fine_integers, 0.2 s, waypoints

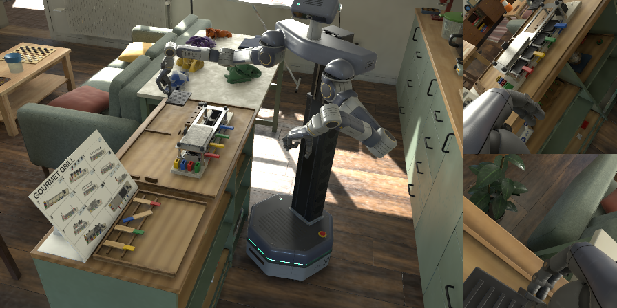R 425 -649 98, -27 29 -92, 63 -67 -40, 5, tips 16 35 125, 23 54 125, 8 56 126, -10 42 57, -22 41 52. L 362 306 232, -1 0 -100, -26 97 0, 66, tips 15 -6 125, 24 -88 126, 6 -87 125, -10 -40 66, -21 -39 59. Base. Camera 1368 1235 1154, -48 -66 -58, -82 58 3
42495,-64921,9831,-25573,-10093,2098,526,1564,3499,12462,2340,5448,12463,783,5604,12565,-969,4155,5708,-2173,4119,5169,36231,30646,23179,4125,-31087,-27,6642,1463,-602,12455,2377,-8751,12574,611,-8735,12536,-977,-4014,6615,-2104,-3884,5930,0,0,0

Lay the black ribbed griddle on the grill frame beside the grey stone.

42609,-60665,16569,-25464,-10144,2210,0,1810,6154,11348,2171,4572,12019,512,4275,11944,-975,4224,5595,-2155,4170,5073,36204,30769,23144,4127,-31088,6,6637,1483,-524,12453,2375,-8768,12573,603,-8675,12526,-986,-4037,6572,-2079,-3875,5925,18,35,0
